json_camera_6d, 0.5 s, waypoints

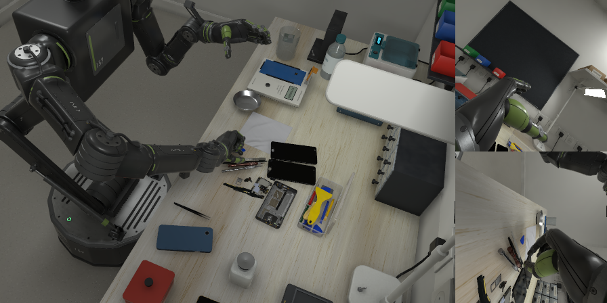R 40 13 1282, 64 37 67, -16 -79 59, 3, tips 15 34 124, 16 60 125, 6 44 74, -10 40 66, -22 39 60. L 53 -294 1154, 35 71 -61, -88 47 5, 96, tips 15 12 123, 21 -106 124, 4 -106 125, -13 -107 122, -28 -104 102. Camera 1783, 9 -64 -77
{"right": {"position": [0.040, 0.013, 1.282], "rotation": [-0.748, 0.488, 0.450, -0.160, -0.790, 0.592], "gripper": 0.003, "thumb": [0.015, 0.034, 0.124], "index": [0.016, 0.060, 0.125], "middle": [0.006, 0.044, 0.074], "ring": [-0.010, 0.040, 0.066], "little": [-0.022, 0.039, 0.060]}, "left": {"position": [0.053, -0.294, 1.154], "rotation": [-0.320, -0.519, -0.793, -0.881, 0.470, 0.049], "gripper": 0.096, "thumb": [0.015, 0.012, 0.123], "index": [0.021, -0.106, 0.124], "middle": [0.004, -0.106, 0.125], "ring": [-0.013, -0.107, 0.122], "little": [-0.028, -0.104, 0.102]}}

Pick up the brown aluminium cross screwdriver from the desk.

{"right": {"position": [0.039, 0.027, 1.288], "rotation": [-0.748, 0.488, 0.450, -0.160, -0.790, 0.592], "gripper": 0.000, "thumb": [0.015, 0.042, 0.124], "index": [0.017, 0.052, 0.125], "middle": [0.006, 0.043, 0.074], "ring": [-0.010, 0.040, 0.066], "little": [-0.021, 0.039, 0.060]}, "left": {"position": [0.053, -0.294, 1.154], "rotation": [-0.321, -0.519, -0.792, -0.881, 0.470, 0.049], "gripper": 0.096, "thumb": [0.015, 0.012, 0.123], "index": [0.021, -0.106, 0.124], "middle": [0.004, -0.106, 0.125], "ring": [-0.013, -0.107, 0.122], "little": [-0.028, -0.104, 0.102]}}
